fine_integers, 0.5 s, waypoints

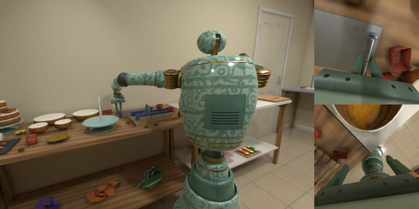R 349 7 1030, 0 0 -100, 0 -100 0, 110. L 381 695 894, -1 0 -100, -51 86 0, 22. Base. Camera -807 243 1222, 97 10 -22, 9 -100 -3
34890,696,103006,31411,1,-1,11000,38137,69471,89393,8260,-30252,14,2159,0,0,0

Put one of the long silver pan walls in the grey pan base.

34851,648,103019,31418,0,13,11000,35714,60927,94626,14665,-27769,-17,2559,0,0,1
